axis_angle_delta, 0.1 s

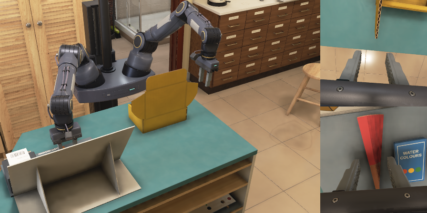R 637 -420 933, 0 0 -100, 1 -100 0, 44. L 589 244 1068, -1 -5 -100, -100 -6 1, 39. Base. Camera 1795 -643 1884, -74 40 -54, 47 88 2

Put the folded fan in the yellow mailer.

right position: -0.3 -0.1 -0.7
left position: 0.0 0.0 0.0
base: 0.0 0.0 0.0
